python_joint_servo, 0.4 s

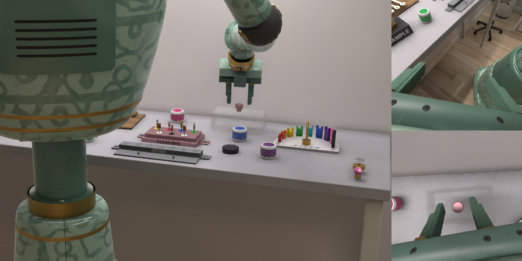R joints 20 37 -13 63 52 -64 32, 496 -503 85, 41 -13 -90, -32 -95 -1, 45. L joints 7 36 -38 84 107 -59 94, 334 148 61, 9 -77 -63, -98 5 -20, 110. Torso joints 517. Base. Camera -1160 29 554, 92 -23 -31, -24 -97 2
right.servo_j([0.345, 0.652, -0.226, 1.103, 0.905, -1.117, 0.551])
right.gripper.move(0.045)
left.servo_j([0.121, 0.634, -0.655, 1.464, 1.866, -1.037, 1.643])
left.gripper.move(0.110)
torso.move(0.517)
base.move(0.000, 0.000, 0.000)

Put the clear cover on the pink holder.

right.servo_j([0.358, 0.629, -0.239, 1.035, 0.885, -1.054, 0.509])
